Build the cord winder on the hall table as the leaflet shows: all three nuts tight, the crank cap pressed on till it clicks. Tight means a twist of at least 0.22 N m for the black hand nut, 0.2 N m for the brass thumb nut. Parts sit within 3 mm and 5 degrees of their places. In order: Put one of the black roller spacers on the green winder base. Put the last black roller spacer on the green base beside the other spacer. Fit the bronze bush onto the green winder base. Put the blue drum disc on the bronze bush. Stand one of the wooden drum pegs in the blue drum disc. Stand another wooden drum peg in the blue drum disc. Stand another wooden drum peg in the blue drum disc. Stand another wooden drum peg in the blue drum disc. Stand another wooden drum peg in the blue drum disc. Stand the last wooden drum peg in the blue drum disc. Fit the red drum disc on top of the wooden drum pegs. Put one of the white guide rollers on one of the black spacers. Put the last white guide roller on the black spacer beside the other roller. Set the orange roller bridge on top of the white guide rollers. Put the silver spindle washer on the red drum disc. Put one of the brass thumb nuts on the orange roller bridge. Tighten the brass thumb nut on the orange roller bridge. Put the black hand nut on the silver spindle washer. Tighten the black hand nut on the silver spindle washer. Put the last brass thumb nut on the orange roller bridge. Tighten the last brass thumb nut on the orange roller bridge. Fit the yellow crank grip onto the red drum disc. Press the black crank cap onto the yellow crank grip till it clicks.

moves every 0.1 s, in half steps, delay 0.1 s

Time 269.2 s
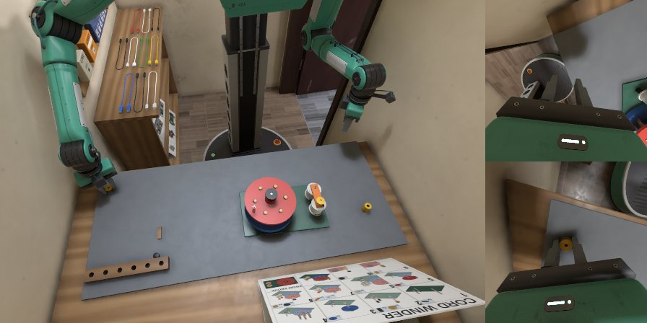C557 R381711356501600500583499556024e367608434 L592685408500600500463500407035e570651496

R502498502e539560539
Re538552531
hold
R502498502
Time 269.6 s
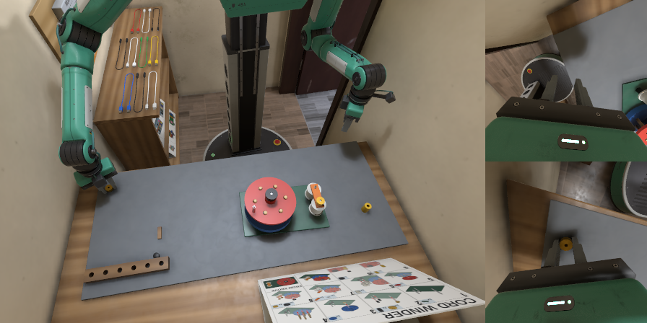C557 R381711356501600500583499556024e374617441 L592685408500600500463500407035e570651496

hold
hold
R508482503500498500500
R518466502500496500500
R540460499500488500500
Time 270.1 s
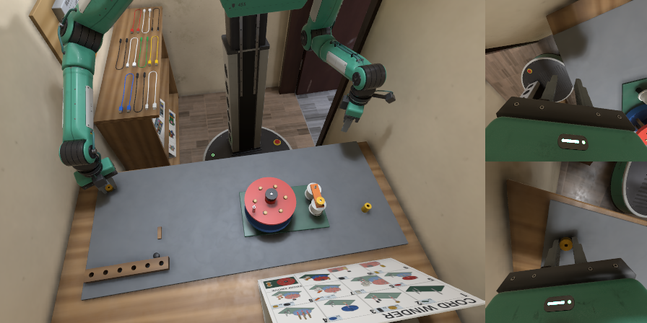C557 R382709356501600500583500556024e373616441 L591685407500600500463500407035e570651496

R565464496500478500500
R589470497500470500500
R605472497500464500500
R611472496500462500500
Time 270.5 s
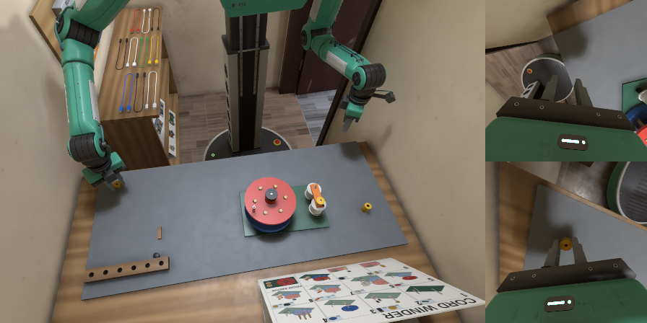C557 R396703355500600500572500570024e373616439 L592685408500600500463500407035e570651496

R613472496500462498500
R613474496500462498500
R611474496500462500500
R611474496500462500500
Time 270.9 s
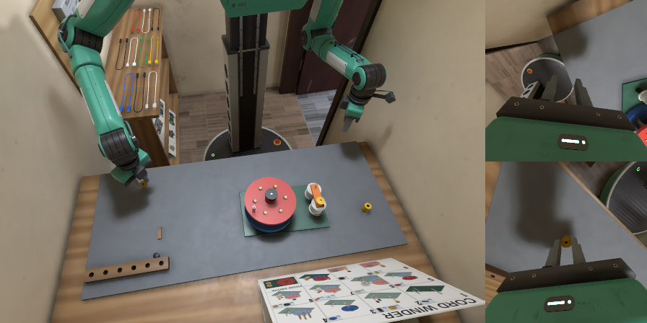C557 R420697354500600500549500587012e377620432 L592685408500600500463500407035e570651496

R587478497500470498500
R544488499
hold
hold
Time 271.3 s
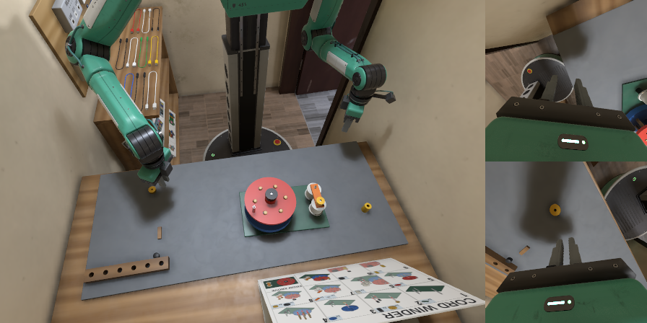C557 R434694353500600500534500594012e380623428 L592685407500600500463500407035e570651496

R490504503500494500532
R480514502500488500500
R465524504500482500500
R455530507498478500500
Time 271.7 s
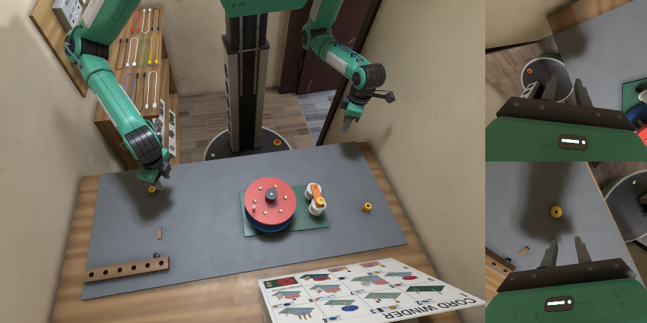C557 R431696353501600500529500596044e379621429 L592685408500600500463500407035e570651496

R451532506498476500500
R455528506500478500500
R465522504500482500500
R477516503498488500500
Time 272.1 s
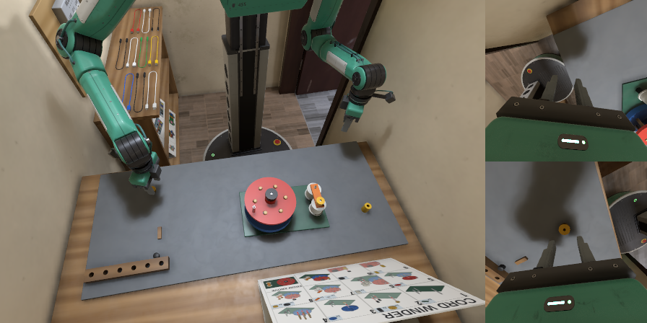C557 R421703354501600500512500599044e375617429 L591685408500600500463500407035e570651496

R490506503
R496500503500498502500
R500498502
R502498502500500500500
